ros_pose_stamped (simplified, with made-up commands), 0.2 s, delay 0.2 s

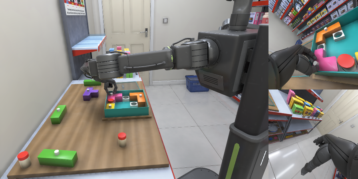R 417 -336 242, 0 0 -100, 100 0 0, 81, tips 13 -10 103, 18 89 104, 3 90 105, -11 90 102, -24 88 86. L 491 380 75, -1 -6 -100, -10 99 -6, 16, tips 14 -25 103, 20 -56 105, 6 -52 103, -9 -35 50, -18 -34 46. Base. Camera -367 704 490, 80 -45 -40, -49 -87 -2
right_pose: {position: {x: 0.4165, y: -0.3359, z: 0.2421}, orientation: {x: 0.707, y: 0.707, z: -0.001, w: 0.000}}
right_gripper: {position: 0.0806}
right_thumb: {thumb_x: 0.0126, thumb_y: -0.0104, thumb_z: 0.1033}
right_index: {index_x: 0.0177, index_y: 0.0890, index_z: 0.1043}
right_middle: {middle_x: 0.0033, middle_y: 0.0896, middle_z: 0.1053}
right_ring: {ring_x: -0.0105, ring_y: 0.0899, ring_z: 0.1022}
right_little: {little_x: -0.0237, little_y: 0.0879, little_z: 0.0858}
left_pose: {position: {x: 0.4915, y: 0.3800, z: 0.0746}, orientation: {x: 0.052, y: -0.998, z: 0.031, w: 0.009}}
left_gripper: {position: 0.0161}
left_thumb: {thumb_x: 0.0136, thumb_y: -0.0253, thumb_z: 0.1031}
left_index: {index_x: 0.0198, index_y: -0.0561, index_z: 0.1051}
left_middle: {middle_x: 0.0060, middle_y: -0.0520, middle_z: 0.1033}
left_ring: {ring_x: -0.0088, ring_y: -0.0349, ring_z: 0.0502}
left_little: {little_x: -0.0182, little_y: -0.0338, little_z: 0.0461}
base: {forward: 0.0000, left: 0.0000, turn_left: 0.000}

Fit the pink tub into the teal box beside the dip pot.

right_pose: {position: {x: 0.4178, y: -0.3358, z: 0.2416}, orientation: {x: 0.707, y: 0.707, z: -0.001, w: 0.000}}
right_thumb: {thumb_x: 0.0125, thumb_y: -0.0103, thumb_z: 0.1033}
left_pose: {position: {x: 0.4956, y: 0.3814, z: 0.0915}, orientation: {x: 0.065, y: -0.997, z: 0.032, w: 0.009}}
left_gripper: {position: 0.0221}
left_thumb: {thumb_x: 0.0125, thumb_y: -0.0218, thumb_z: 0.1042}
left_index: {index_x: 0.0204, index_y: -0.0555, index_z: 0.1057}
left_middle: {middle_x: 0.0048, middle_y: -0.0575, middle_z: 0.1054}
left_ring: {ring_x: -0.0088, ring_y: -0.0339, ring_z: 0.0552}
left_little: {little_x: -0.0181, little_y: -0.0327, little_z: 0.0487}
